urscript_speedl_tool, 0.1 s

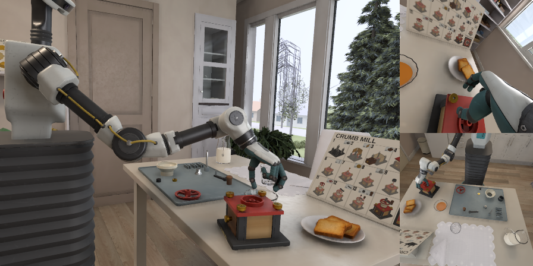R 205 257 820, 0 100 0, 98 0 -20, 47, tips 15 16 124, 24 78 125, 6 78 125, -10 40 66, -21 39 59. Base. Camera 1143, 0 12 99, 100 -3 0

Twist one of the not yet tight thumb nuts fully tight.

speedl(in_tool([-0.068, 0.027, -0.001, 0.02, -0.03, -0.67]), a=5)
rq_move(129)
set_thumb([0.000, 0.000, 0.000])
set_index([0.000, 0.000, 0.000])
set_middle([0.000, 0.000, 0.000])
set_ring([0.000, 0.000, 0.000])
set_little([0.000, 0.000, 0.000])
set_base([0.000, 0.000, 0.00])
